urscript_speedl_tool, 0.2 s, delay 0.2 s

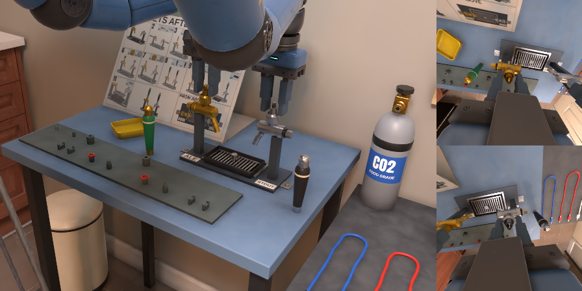R 131 343 847, 0 100 0, 84 0 -54, 28. L -13 343 939, 0 100 0, 84 0 -54, 28. Base. Camera 1360, 2 46 89, 100 -4 0

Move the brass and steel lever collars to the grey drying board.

speedl(in_tool([0.000, -0.004, 0.004, 0.00, 0.00, 0.00]), a=5) # right
rq_move(254) # right
speedl(in_tool([0.002, 0.001, -0.001, 0.00, 0.00, 0.00]), a=5) # left
rq_move(254) # left
set_base([0.000, 0.000, 0.00])
